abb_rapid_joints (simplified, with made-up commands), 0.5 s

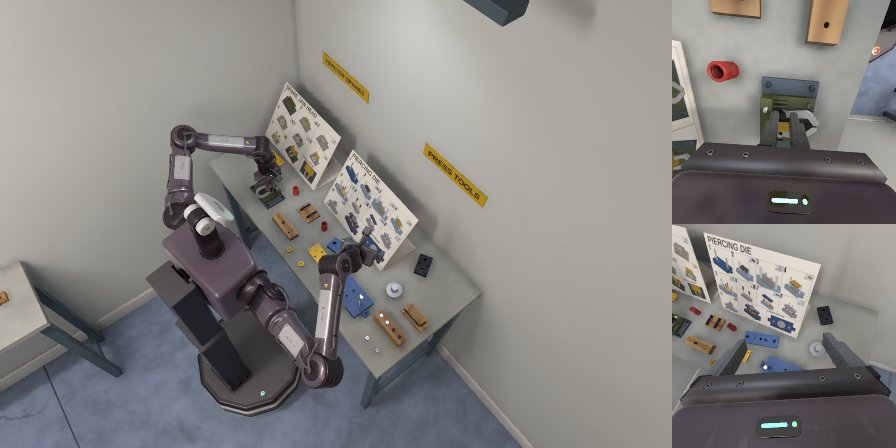R joints 42 109 -4 132 -67 20 -58, 438 -311 1208, 65 20 -73, 29 -96 0, 110. L joints 113 50 -126 98 -69 13 -143, 499 284 922, 1 -2 -100, -99 16 -1, 15. Torso joints 721. Base. Camera -188 -745 2591, 38 35 -85, 69 -72 1
T_ROB_R: MoveAbsJ [41.9,108.6,-3.6,131.7,-66.6,19.9,-57.6], v10, fine, tool0;
T_ROB_R: g_MoveTo 110.0;
T_ROB_L: MoveAbsJ [113.3,49.7,-125.7,97.7,-69.4,13.0,-143.5], v10, fine, tool0;
T_ROB_L: g_MoveTo 14.8;
Set_torso [721.1];
Set_base [0.0,0.0,0.0];

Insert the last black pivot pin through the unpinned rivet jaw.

T_ROB_R: MoveAbsJ [41.5,108.7,-3.1,131.5,-66.6,20.1,-57.5], v10, fine, tool0;
T_ROB_L: MoveAbsJ [115.0,44.0,-121.3,109.2,-70.6,12.4,-126.7], v200, fine, tool0;
Set_torso [719.8];
